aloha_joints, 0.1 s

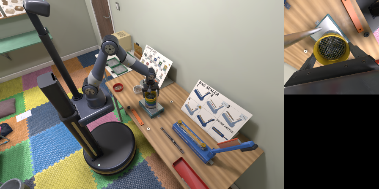R joints 29 39 92 0 49 87, 445 -209 163, 0 0 -100, -90 43 0, 103. Torso joints 535. Base. Camera -30 -898 1051, 34 60 -72, 83 -55 -6
[0.498, 0.683, 1.610, -0.002, 0.851, 1.521, 0.94, 0.535, 0.000, 0.000, 0.000]

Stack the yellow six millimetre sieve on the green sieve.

[0.497, 0.683, 1.612, -0.003, 0.850, 1.522, 1.00, 0.535, 0.000, 0.000, 0.000]
